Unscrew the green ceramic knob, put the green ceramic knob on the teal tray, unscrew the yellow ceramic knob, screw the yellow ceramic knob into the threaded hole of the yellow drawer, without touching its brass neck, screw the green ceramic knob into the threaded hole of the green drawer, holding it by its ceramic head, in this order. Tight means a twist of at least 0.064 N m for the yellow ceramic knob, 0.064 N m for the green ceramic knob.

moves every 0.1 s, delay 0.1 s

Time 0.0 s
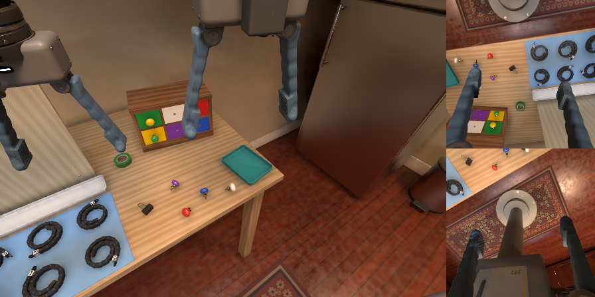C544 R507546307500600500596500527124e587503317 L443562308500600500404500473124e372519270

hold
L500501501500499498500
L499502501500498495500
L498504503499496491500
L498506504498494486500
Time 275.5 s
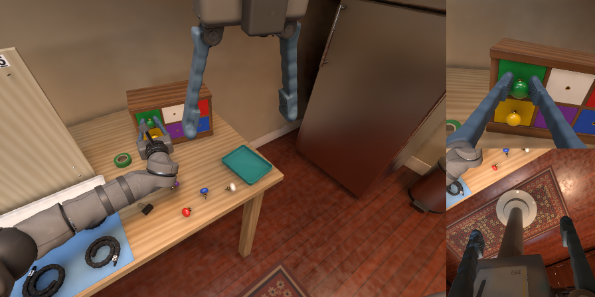C544 R507546307500600500596500527124e587503317 L436617404464503593593500536024e401603285

hold
hold
L499500501
L500499499
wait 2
L500500500
L500500501
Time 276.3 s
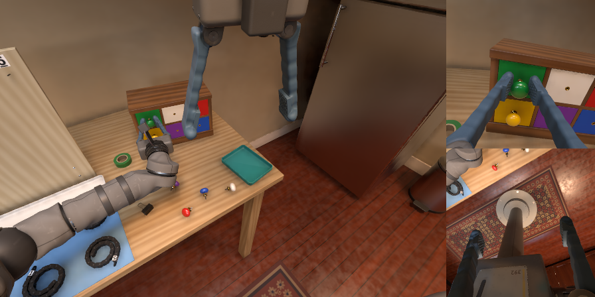C544 R507546307500600500596500527124e587503317 L436617404464503593593500536024e400603285

hold
L500500502
hold
L499500502
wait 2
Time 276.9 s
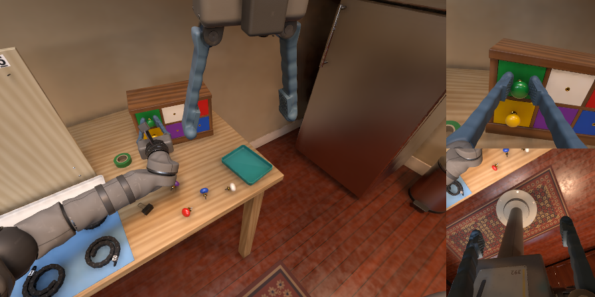C544 R507546307500600500596500527124e587503317 L436617404464503593593500536024e401603285

hold
L500500501
L499500502501500501500
L499500503
L499500502502500501510
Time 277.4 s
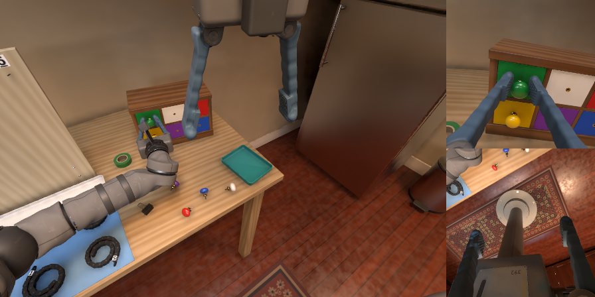C544 R507546307500600500596500527124e587503317 L435617405464502593593500536024e401603285

hold
hold
hold
L500500501
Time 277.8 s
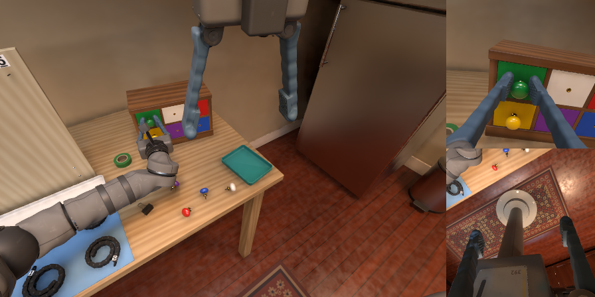C544 R507546307500600500596500527124e587503317 L435617405464501593593500536035e401603285

hold
L500501500
L500503500
L500505500
L500507500500501500500
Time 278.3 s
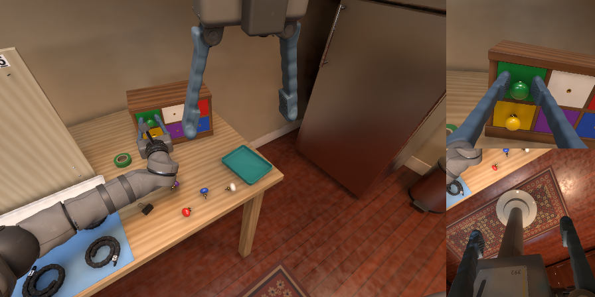C544 R507546307500600500596500527124e587503317 L435617406464501593593500536034e402603285

L500506500
L500504500
hold
hold
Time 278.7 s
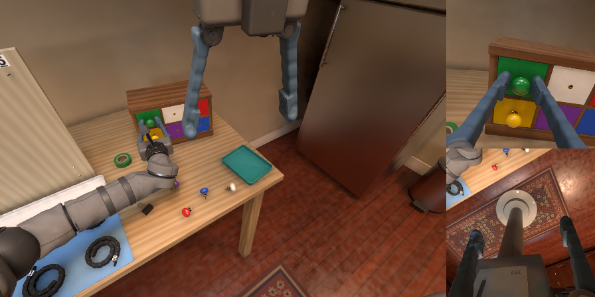C544 R507546307500600500596500527124e587503317 L435619406465501594594500535034e402604285

L500500500499500500484
hold
L500500500500500500500
hold
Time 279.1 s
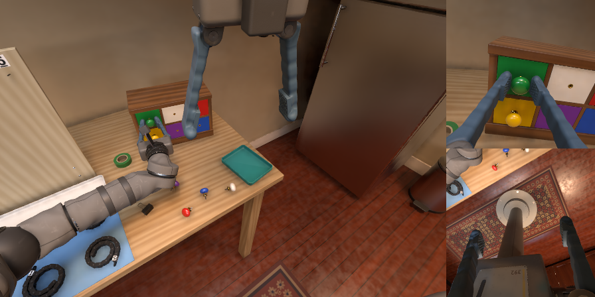C544 R507546307500600500596500527124e587503317 L435619406465502594594500535024e401603285

hold
hold
L500500500499500503494
L500500500492500521500
L500500500484500541500e496480512
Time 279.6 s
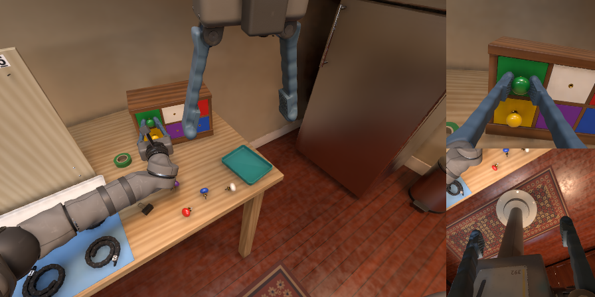C544 R507546307500600500596500527124e587503317 L435619406465501594594503535023e401603285

L500500501479500555500e496473516
L500500501477500560500e497471517
L500500501477500561500e499472516
L500500501477500562500e501472516
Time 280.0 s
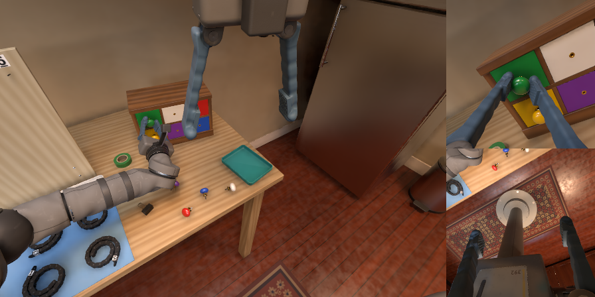C544 R507546307500600500596500527124e587503317 L435619406464501593562575523023e400593291

L500500501477500562500e503472516
L500500501477500562500e505471516
L500501501476500561500
L500501501476500561500
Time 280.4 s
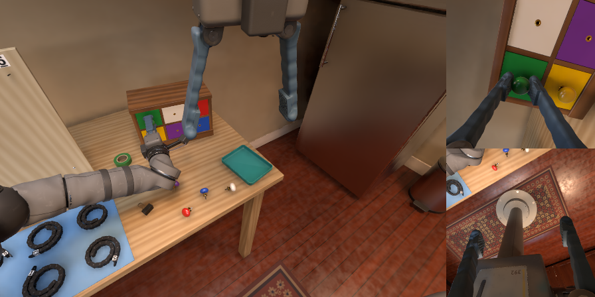C544 R507546307500600500596500527124e587503317 L435619406463500593500600500023e401585295

L501501501476500561500
L500501501478500558500
L500501501484500541500
L500501501491500522511
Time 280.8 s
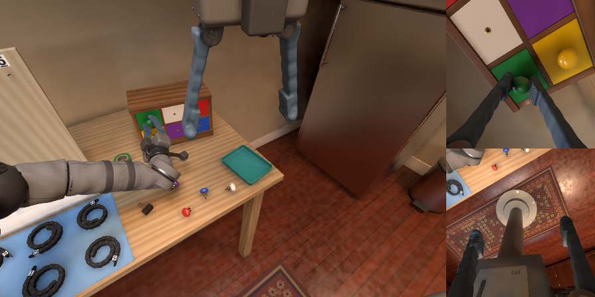C544 R507546307500600500596500527124e587503317 L435619406464499593430566474023e404574301

hold
L500501501499500502500
hold
hold
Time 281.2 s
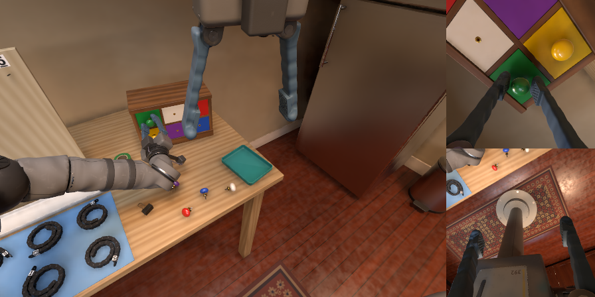C544 R507546307500600500596500527124e587503317 L435619406464499593425560472034e405573301

hold
L500500500501500497500
L500500500508500479500
L500500500516500458500e492518492
L500500499522500443500e491525488
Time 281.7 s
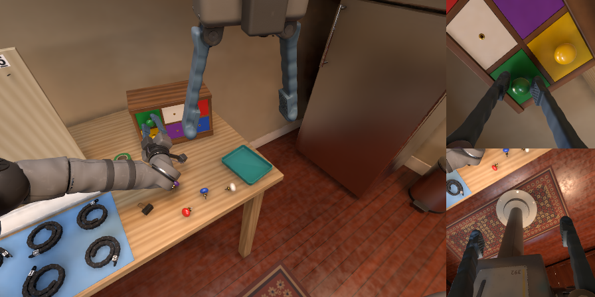C544 R507546307500600500596500527124e587503317 L435619406464499593442578478034e404576300

L500500499523500439500
L500501500524500439500
L499500500524500439500
L500500500524500439500
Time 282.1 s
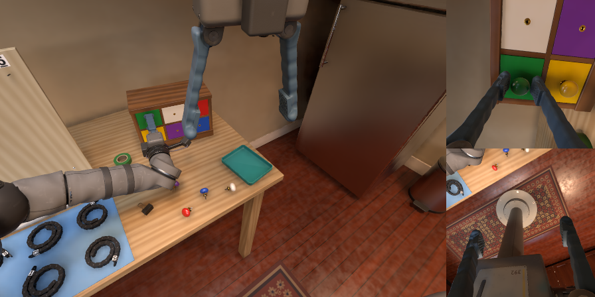C544 R507546307500600500596500527124e587503317 L435619406463501593505600501034e401583296

L500500499524500439500e497527485
L499500500524500439500
L500500500524500439500
L500500500524500438500
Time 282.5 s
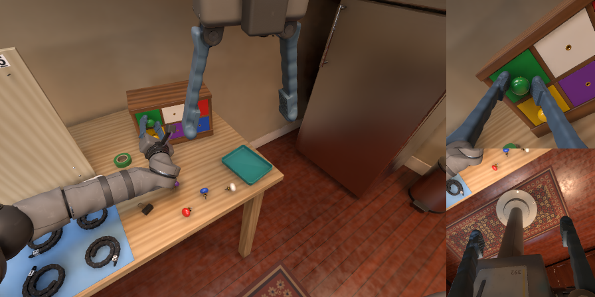C544 R507546307500600500596500527124e587503317 L435619406464502593572564527034e400594291

L501500499524500438500e504527484
L500500500525500439500e506525484
L500500500524500439500e508525485
L500500500524500439500e510526484
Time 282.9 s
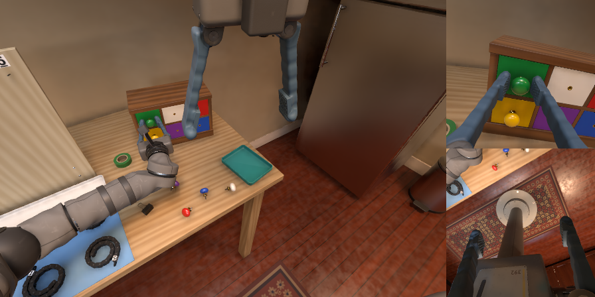C544 R507546307500600500596500527124e587503317 L435619406465502594591476534034e402606284

L500500499524500439500e512526484
L500500499524500439500e514525484
L500500500524500439500e516524484
L501500500524500438500e518524485
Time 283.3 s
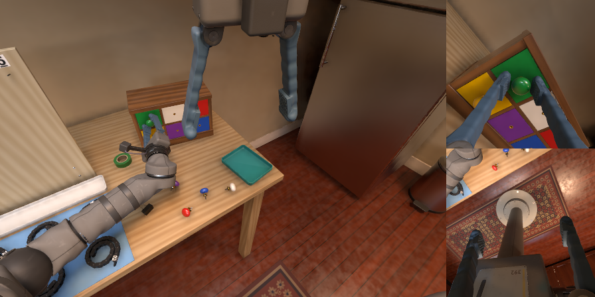C544 R507546307500600500596500527124e587503317 L435619406466501594553417520034e406613279

L500500500524500438500e520523485
L500500499524500438500e522522485
L499500499523500439500e524521486
L500500499523500439500e526519487
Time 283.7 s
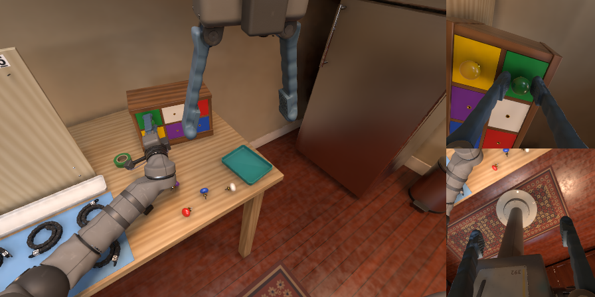C544 R507546307500600500596500527124e587503317 L435619406466500594469406489034e415623272

L500500500522500442500e527517488
L500500500516499460500e519511492
hold
hold
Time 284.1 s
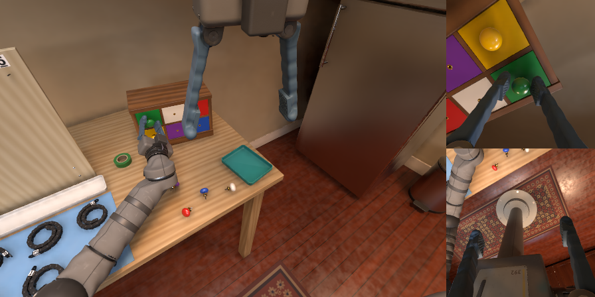C544 R507546307500600500596500526124e587503317 L435619406466499594425440472034e422627269

L500500500500500500485
L500500500500500500500
hold
hold
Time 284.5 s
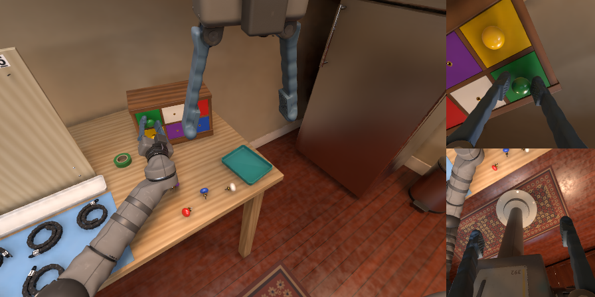C544 R507546307500600500596500527124e587503317 L435619406466499594425440472024e422627269

hold
hold
L500500500500500500494
hold
hold
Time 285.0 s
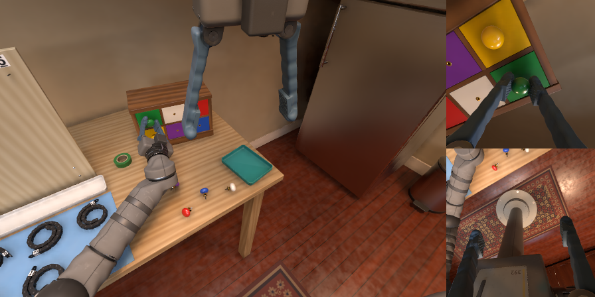C544 R507546307500600500596500527124e587503317 L435619406465499594425440472023e422627269

L500500500492500522500
L500500501484500543500
L500500501478500558500e474483512
L500500501477500561500e473480514
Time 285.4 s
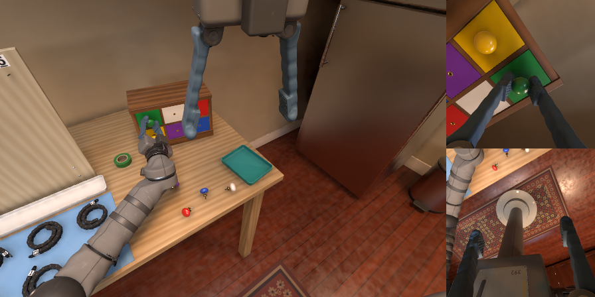C544 R507546307500600500596500527124e587503317 L435619406466499594441422478023e419626270

L500501501477500561500e474478515
L500501501477501561500
L500501501477501562500
L501501501477500562500
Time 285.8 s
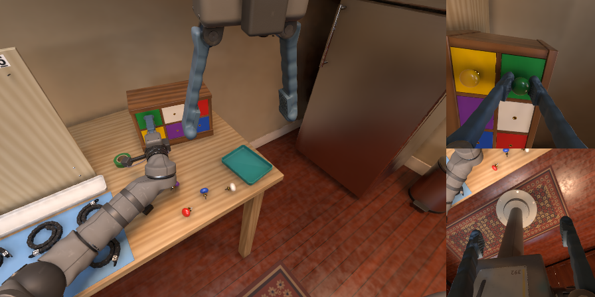C544 R507546307500600500596500527124e587503317 L435619406466500594513401505023e410619276

L500501501477500562500e484475516
L500501500476500562500e485474517
L500501500476501562500e486473517
L500501501476500562500e489473516
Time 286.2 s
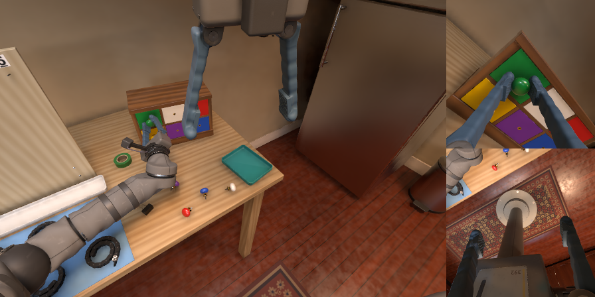C544 R507546307500600500596500526124e587503317 L435619406465501594577443529023e404610281

L500501501477500561500e492473516
L500501501477500561500e493473516
L500501501476500561500e495473516
L500501501476500561500e497472516
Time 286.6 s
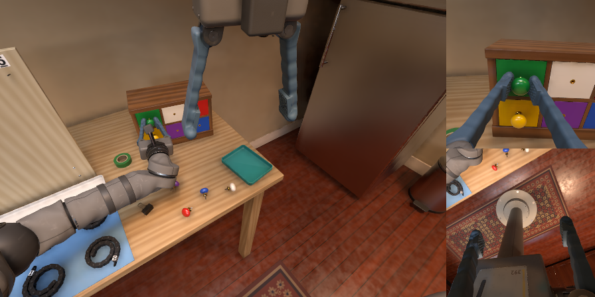C544 R507546307500600500596500527124e587503317 L435619406464501593591522535023e401601287

L500501501476500561500
L500501501476501561500
L500501501476501562500
L500501500476500562500
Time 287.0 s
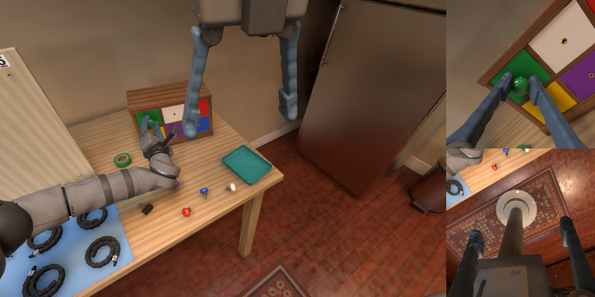C544 R507546307500600500596500527124e587503317 L435619406463501593546587518023e400591292

L500501500477500561500e506470516
L500501500477500561500
L500501501477500561500
L500501501478500558500
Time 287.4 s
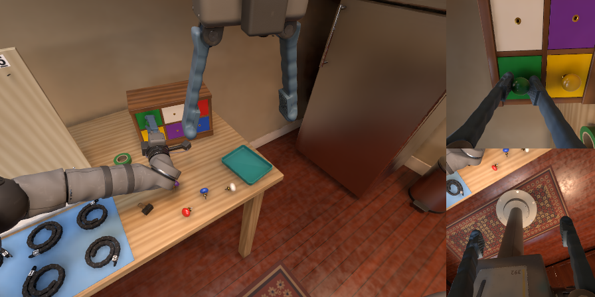C544 R507546307500600500596500527124e587503317 L435619406464499593462592486023e403578299

L499501501484500541500
L499501501491500522511
hold
hold
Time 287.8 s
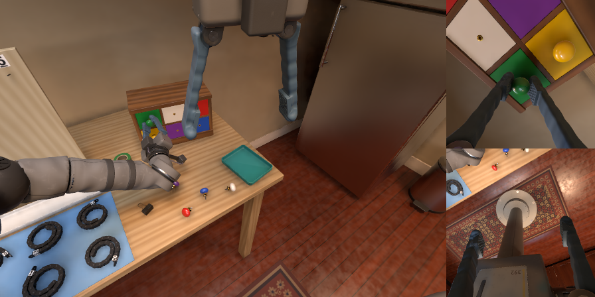C544 R507546307500600500596500527124e587503317 L435619406464498593426561473023e405573301

hold
L500500500
hold
L501499500501500496500
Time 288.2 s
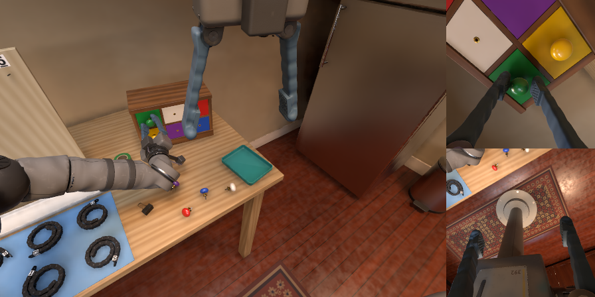C544 R507546307500600500596500527124e587503317 L435619406464499593425560472034e405573301

L500500500508500478500
L500501500516500458500
L500501500521500444500e491526488
L500500500523500439500e492527487
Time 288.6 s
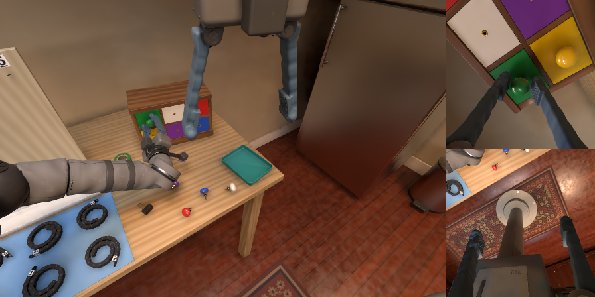C544 R507546307500600500596500526124e587503317 L435619406464500593449584480034e403579299

L500499500524500439500e493527486
L500500499524500439500e494529485
L500500500524500439500e496529485
L500500500524500438500e497529484
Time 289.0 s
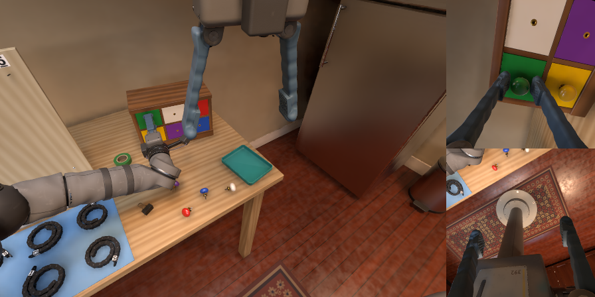C544 R507546307500600500596500527124e587503317 L435619406463501593524597508034e401589294

L499500500524500439500e499528484
L500500499524500439500e501528484
L500500499524500439500e503527484
L500500500524500438500e505527484
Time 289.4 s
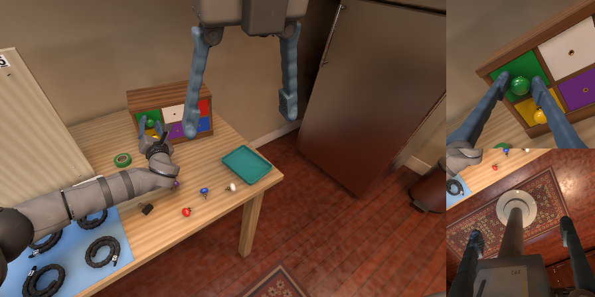C544 R507546307500600500596500527124e587503317 L435619406464502593578556529034e400596289

L500500500524500439500e506527484
L501500500524500439500e509527484
L501500499524500439500e511526484
L500500500524500439500e512526484
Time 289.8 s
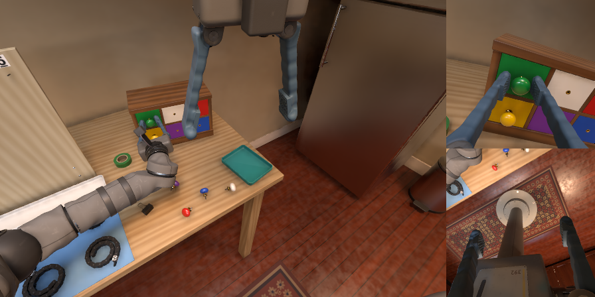C544 R507546307500600500596500527124e587503317 L435619406465502594591476534034e402606284

L500500500524500438500e514525484
L500500500524500438500e516524485
L500500499524500439500e518523485
L500500499524499439500e520523485
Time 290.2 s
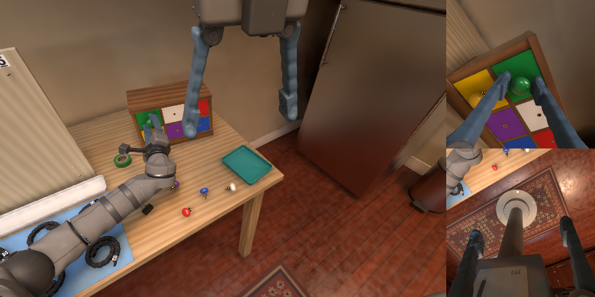C544 R507546307500600500596500527124e587503317 L435619406466501594544412517034e407615278

L500500499524500439500
L500500500524500438500
L500500500523500438500
L500500500522500442500e526516488
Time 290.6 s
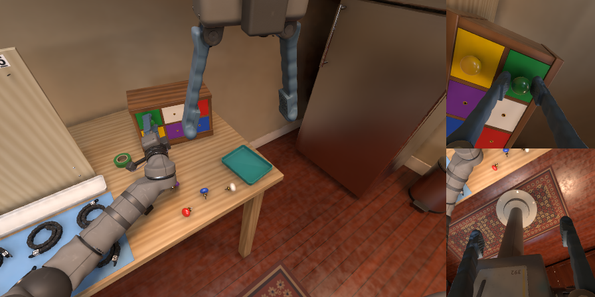C544 R507546307500600500596500527124e587503317 L435619406466500594460410485034e418625271

L500500499515499460500e517510493
Le508504497
hold
L500500500501500500485
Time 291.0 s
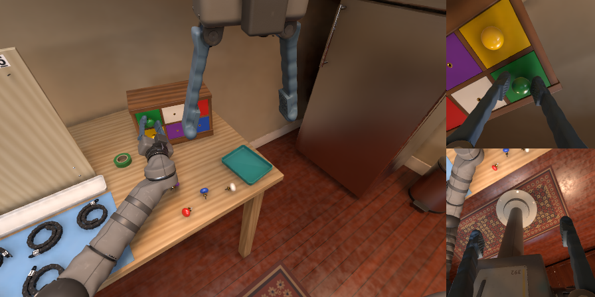C544 R507546307500600500596500527124e587503317 L435619406465500594425440472034e422627269

hold
hold
L499500500500500500500
hold
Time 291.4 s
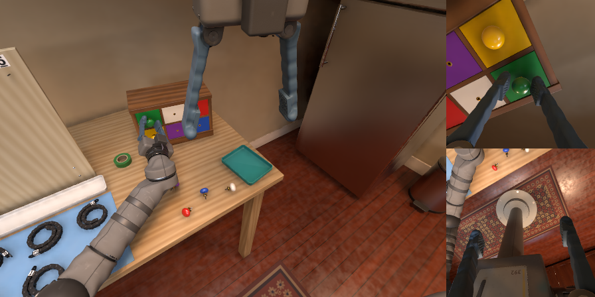C544 R507546307500600500596500527124e587503317 L435619406465499594425440472029e422627269

hold
hold
L500501500500500500493
L500501500500500500504
hold
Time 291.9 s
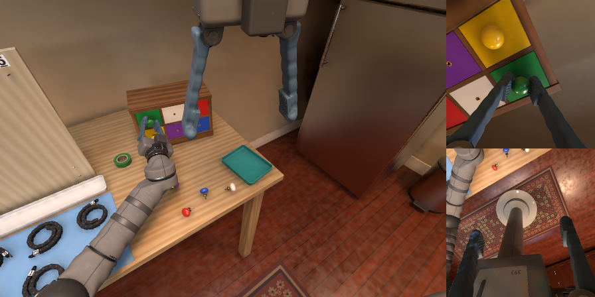C544 R507546307500600500596500527124e587503317 L435619406465499594425440472024e422627269

hold
hold
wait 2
L500500501491500521500
L500500501483500543500
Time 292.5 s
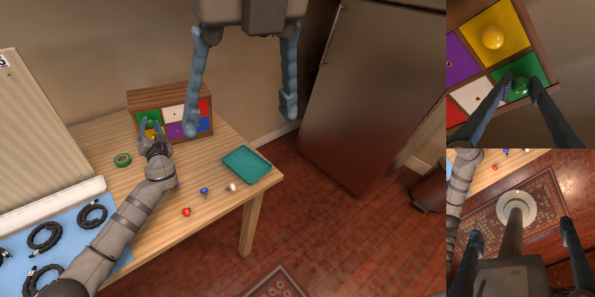C544 R507546307500600500596500527124e587503317 L435619406465499594426439472024e422627269

L500501501478500558500e473483513
L500501501477501561500e472480514
L500501501477501562500e474478515
L500501501476501562500e477478515
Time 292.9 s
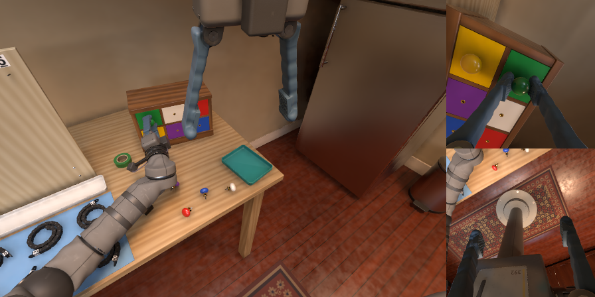C544 R507546307500600500596500527124e587503317 L435619406466500594484402494024e415622273

L500501501476500562500e480477515
L500501501476500562500e482476516
L500501501477500562500e483475516
L500501501476501562500
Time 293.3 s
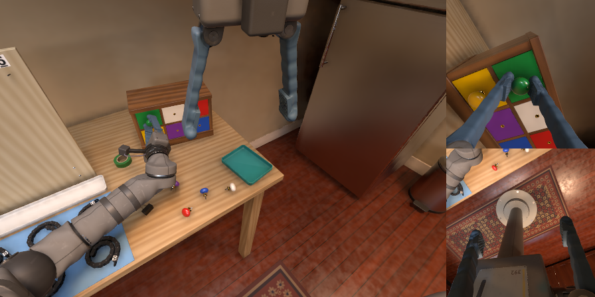C544 R507546307500600500596500527124e587503317 L435619406465501594564427524024e406612280

L500501501476501562500
L500501501476501562500
L500501500477500562500e491473517
L500501500477500562500
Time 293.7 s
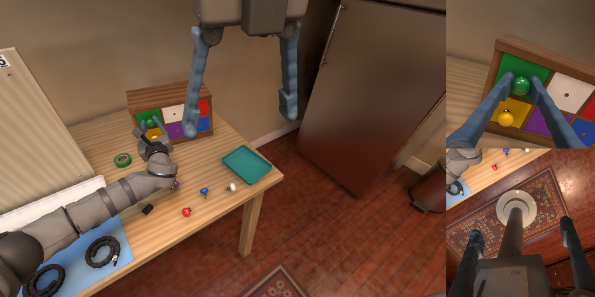C544 R507546307500600500596500527124e587503317 L435619406464501593593501536024e402603285

L500501501476501562500
L500501501476500562500
L500501501476500562500
L500501501476500562500e500470516
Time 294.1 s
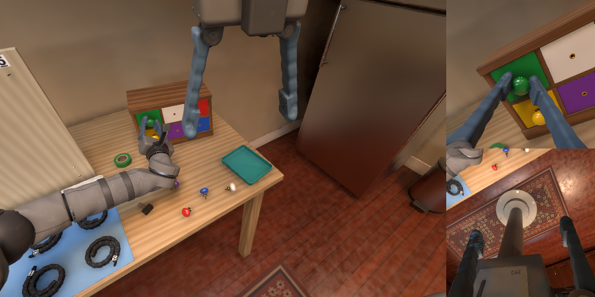C544 R507546307500600500596500527124e587503317 L435619406464501593569568526024e400596290

L500501501476500561500e501469517
L500501501476500561500e503469516
L500501501476500561500e505470515
L500501500476500561500e507470515
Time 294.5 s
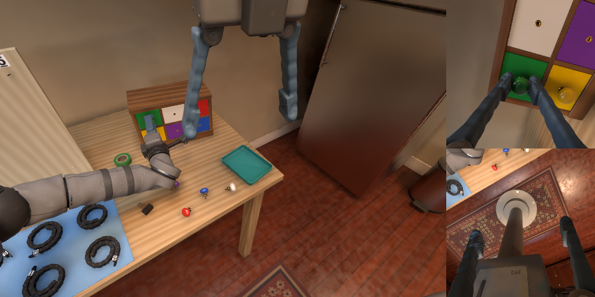C544 R507546307500600500596500527124e587503317 L435619406463500593500600500024e401586295

L500501500476500561500e509469515
L500501501478500558500
L500501501484500541500
L500501501491500522511
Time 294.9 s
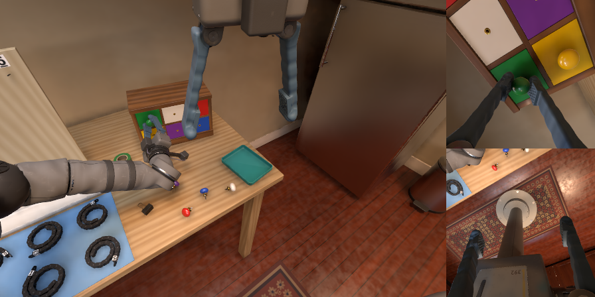C544 R507546307500600500596500527124e587503317 L435619406464499593430566474024e405573301

hold
hold
hold
L501499500
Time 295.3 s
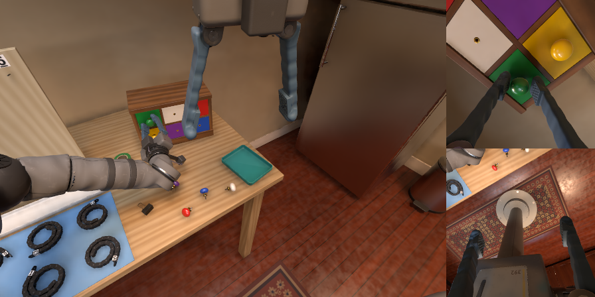C544 R507546307500600500596500527124e587503317 L435620406464499593425560471035e406572302

hold
L500499500502500496500
L500500500508500479500
L500501500516500458500
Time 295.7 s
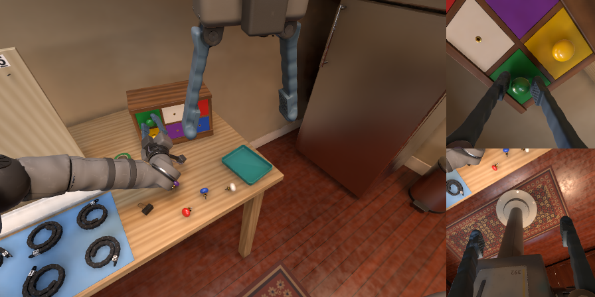C544 R507546307500600500596500527124e587503317 L435619406464499593431567474035e405573301

L500501500521500444500
L499500500524500439500
L500500500524501439500e492527485
L499500499524500439500e493527485
